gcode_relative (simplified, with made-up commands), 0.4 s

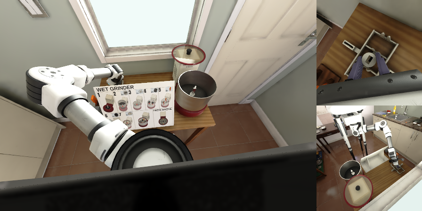R 846 265 815, 37 35 -86, 69 -72 0, 33. Base. Head -6 58. Camera 238 -7 1432, 52 -6 -85, -11 -99 0

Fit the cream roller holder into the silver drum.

G91 G1 X0.0 Y0.1 Z46.6 A0.0 B0.0 C0.0 S1.2
